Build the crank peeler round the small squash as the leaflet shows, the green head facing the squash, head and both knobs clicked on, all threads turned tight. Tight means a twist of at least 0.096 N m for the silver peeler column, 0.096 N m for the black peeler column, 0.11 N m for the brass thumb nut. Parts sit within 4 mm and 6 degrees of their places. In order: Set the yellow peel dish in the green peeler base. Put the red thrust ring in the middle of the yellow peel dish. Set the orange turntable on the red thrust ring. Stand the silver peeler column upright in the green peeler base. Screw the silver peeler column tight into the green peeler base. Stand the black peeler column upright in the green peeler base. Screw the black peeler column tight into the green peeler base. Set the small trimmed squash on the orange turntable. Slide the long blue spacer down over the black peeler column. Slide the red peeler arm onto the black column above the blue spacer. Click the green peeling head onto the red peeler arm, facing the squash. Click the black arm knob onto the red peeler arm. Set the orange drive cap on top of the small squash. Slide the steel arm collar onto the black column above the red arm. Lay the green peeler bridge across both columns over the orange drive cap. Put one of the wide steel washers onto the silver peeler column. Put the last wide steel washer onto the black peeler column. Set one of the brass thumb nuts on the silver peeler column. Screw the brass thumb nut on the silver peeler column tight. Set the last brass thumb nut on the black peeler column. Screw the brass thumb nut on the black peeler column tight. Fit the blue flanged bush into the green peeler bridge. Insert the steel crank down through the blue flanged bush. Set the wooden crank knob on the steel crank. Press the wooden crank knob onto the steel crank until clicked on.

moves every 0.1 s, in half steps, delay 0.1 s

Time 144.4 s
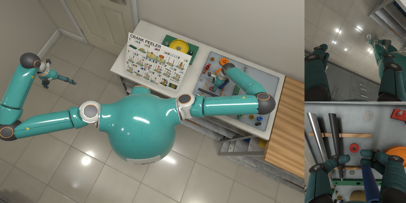C573 R604772364500600500534500594021t500480629i512518630m488519630e615673302 L369716340500600500599500510126t500575645i512426647m488426647e349679272

R506532518
R506538518
R504536512
R502528506502502500500
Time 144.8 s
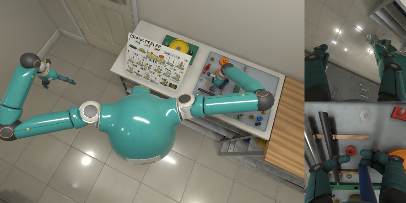C573 R605778367500600499534501594021t500480629i512518630m488519630e616676308 L369716340500600500600500510126t500575645i512426647m488426647e349679272

R502520502
R500510500
hold
hold
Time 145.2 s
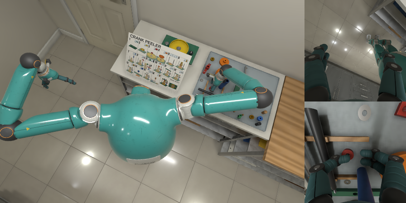C573 R606782368500600500535500594021t500480629i512518630m488519630e616677310 L369716340500600500600500510126t500575645i512426647m488426647e349679272

R500500500
hold
R500502500
R500504500
R500504500
R500504500
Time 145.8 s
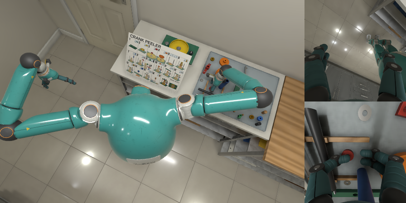C573 R605782368500600500535500594021t500480629i512518630m488519630e616677310 L369716340500600500599500510126t500575645i512426647m488426647e349679272

R500506500
hold
R502504500
R500500500
hold
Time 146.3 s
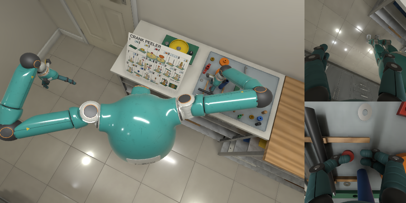C573 R606783368500600500535500594021t500481629i512518630m488519630e617677311 L369716340500600500599500510126t500575645i512426647m488426647e349679272

Rt500499501
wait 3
R502500502
R504502506
R504502512t500500501
R504502514
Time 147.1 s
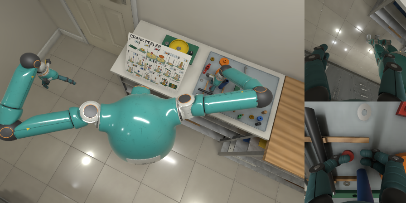C573 R606783368500600500535500594021t500480629i512518630m488519630e617677311 L369716340500600500600500510126t500575645i512426647m488426647e349679272

R504502512
R504502512
R506502512
R506502512t500499501
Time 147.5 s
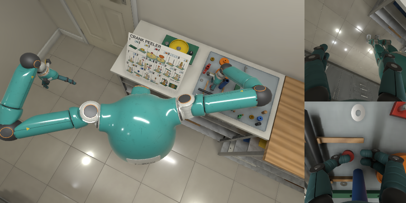C573 R607783371500600500535500594021t500481629i512518630m488519630e617678313 L369716340500600500599500510126t500575645i512426647m488426647e349679272

R504502510
hold
R500502504
hold
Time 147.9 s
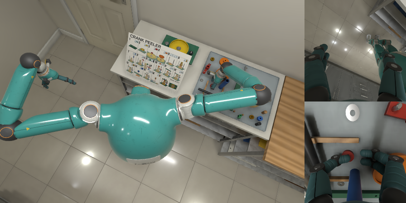C573 R608783373500600500535500594021t500481629i512518630m488519630e617679314 L369716340500600500600500510126t500575645i512426647m488426647e349679272

hold
R500486498t500492502i500506500m500506500
R498472496t500486501i500510500m500510500
R494470488t500490500
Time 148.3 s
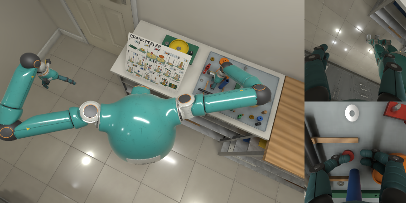C573 R608782373500600500535500594023t500479630i512519630m488520630e617679313 L369716340500600500599500510126t500575645i512426647m488426647e349679272

R492476480t500496499
R492484482
R496492488
R498496492
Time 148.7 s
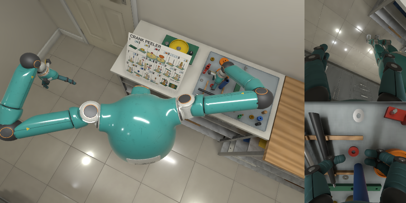C573 R606776369500600500535500594041t500470630i512528630m488528630e616676308 L369716340500600500599500510126t500575645i512426647m488426647e349679272

hold
hold
hold
hold
R500514500t500499500i500502500m500502500
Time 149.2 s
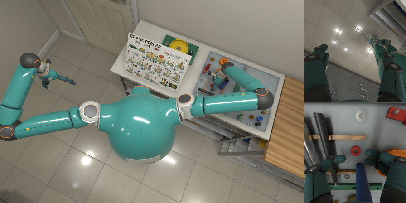C573 R606776368500600500535500594041t500470630i512528630m488528630e616675307 L369716340500600500599500510126t500575645i512426647m488426647e349679272

R502526502498500500500
R502530502m500501500
R500530502
R500524500
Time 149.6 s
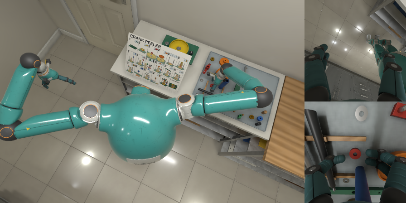C573 R606782369500600499535501594044t500469630i512530630m488530630e617677311 L369716340500600500600500510126t500575645i512426647m488426647e349679272

R500516498
R500508500
hold
hold
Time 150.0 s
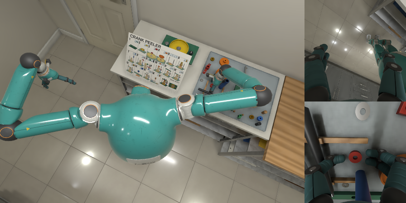C573 R606784369500600499535501594044t500469630i512530630m488530630e617678312 L369716340500600500599500510126t500575645i512426647m488426647e349679272

hold
Rt500506500i500495500m500495500
hold
Ri500495500m500495500
Rt500503500i500495500m500495500
Ri500495500m500495500
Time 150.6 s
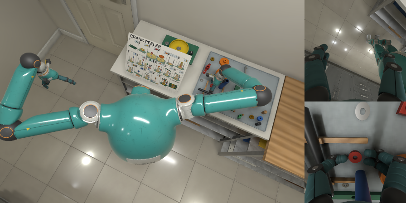C573 R606784369500600499535501594034t500475630i512526630m488525630e617678312 L369716340500600500599500510126t500575645i512426647m488426647e349679272

Rt500502500i500495500m500495500
Rt500502499i500495500m500495500
Rt500503499i500495500m500495500
Rt500503500i500495500m500495500
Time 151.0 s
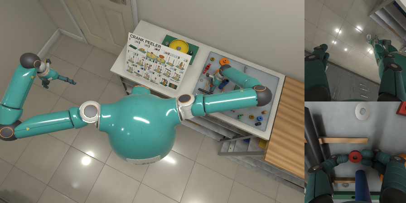C573 R606784369500600499535501594026t500477630i512520630m488520630e617678312 L369716340500600500599500510126t500575645i512426647m488426647e349679272

Rt500499500i500495500m500500501
Ri500500501m500499500
Rt500502499i500499499m500498499
Rt500505498i500498498m500497498
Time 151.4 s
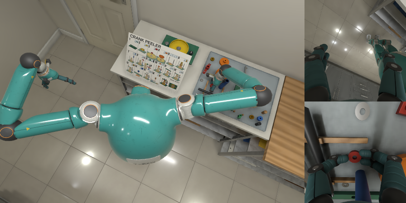C573 R606784369500600499535501594024t500476630i512517631m488518631e617678312 L369716340500600500599500510126t500575645i512426647m488426647e349679272

Rt500504499i500499499m500498499
R498488500m500497499
R496464504t500503499i500498499
R484450520500504500500t500504499i500497499m500495499
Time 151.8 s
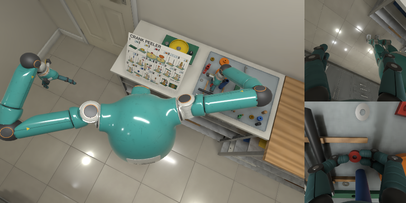C573 R606782369500600499535501594022t500478629i512517630m488518631e617678312 L369716340500600500600500510126t500575645i512426647m488426647e349679272

R462450546500516500500m500495498
R446456566500524500500t500505498i500497499
R440462576498526500500i500497499
R438468578498526500500
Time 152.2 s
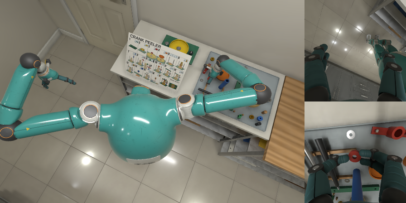C573 R595771382500600499549501587022t500478630i512516630m488517631e617680318 L369716340500600500599500510126t500575645i512426647m488426647e349679272

R438472580500526500500
R438478580500526500500
R436484580500526500500
R436492582500526500500i500496499e472526588
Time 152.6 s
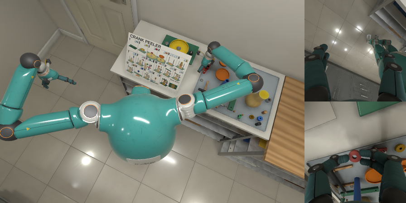C573 R583766397500600499563501577022t500478630i512516630m488517631e615685331 L369716340500600500600500510126t500575645i512426647m488426647e349679272

R436498582500526500500t500506497e464522588
R434504582500528500500
R436512580500528500500i500496498m500495497
R436514582502528500500
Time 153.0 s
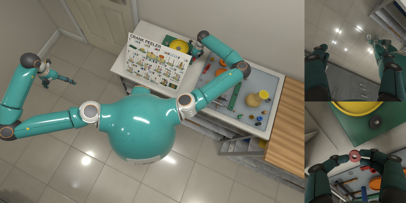C573 R569766415500600498578501563022t500478630i512516631m488517631e608691351 L369716340500600499600500510126t500575645i512426647m488426647e349679272

R438518578502526500500
R444518570502524500500
R452518562502520500500
R462516550500516500500
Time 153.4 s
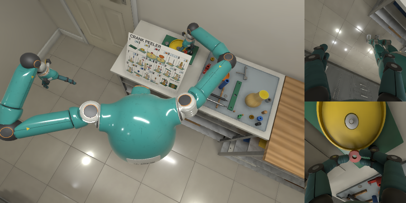C573 R556770431500600499588501547022t500478630i512516631m488517631e595698367 L369716340500600500600500510126t500575645i512426647m488426647e349679272

R470512538500512500500
R480508524502508500500e474502520
R490504514502504500500
R496502506
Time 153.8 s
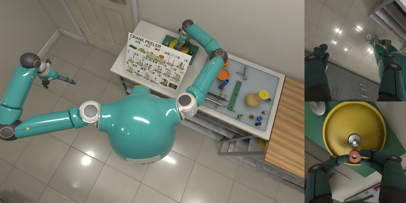C573 R551773439500600499592501539022t500478630i512516631m488517631e586701374 L369716340500600500600500510126t500575645i512426647m488426647e349679272

R498502502500502500500
hold
hold
hold
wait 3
